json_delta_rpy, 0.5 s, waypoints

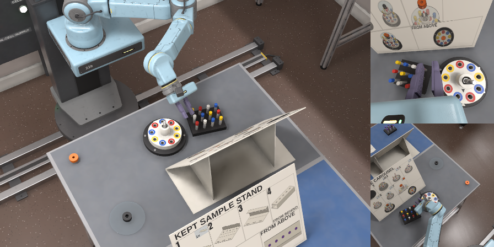R 684 106 127, 80 9 -59, 12 -99 0, 16. Camera 1476 -425 1445, -47 32 -82, 52 85 3

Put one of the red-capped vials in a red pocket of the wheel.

{"arm": {"position": {"x": 13.1, "y": 33.1, "z": -26.8}, "rotation": {"roll": -0.1, "pitch": 0.4, "yaw": 15.6}}}
